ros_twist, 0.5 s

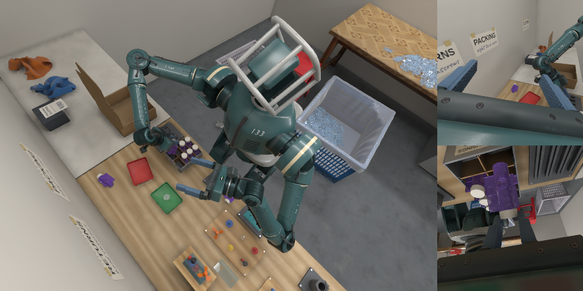R 269 -241 160, -63 3 -78, -1 -100 -4, 26. L 401 12 433, 47 -88 -7, -84 -42 -34, 110. Base. Camera 576 217 1098, -41 -28 -87, -71 70 11

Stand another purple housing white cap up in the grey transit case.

right_twist: {linear: {x: -0.010, y: 0.000, z: -0.012}, angular: {x: -0.01, y: 0.61, z: 0.01}}
right_gripper: {position: 0.000}
left_twist: {linear: {x: 0.000, y: 0.000, z: 0.000}, angular: {x: 0.00, y: 0.00, z: 0.00}}
left_gripper: {position: 0.110}
cmd_vel: {linear: {x: 0.000, y: 0.000}, angular: {z: 0.000}}
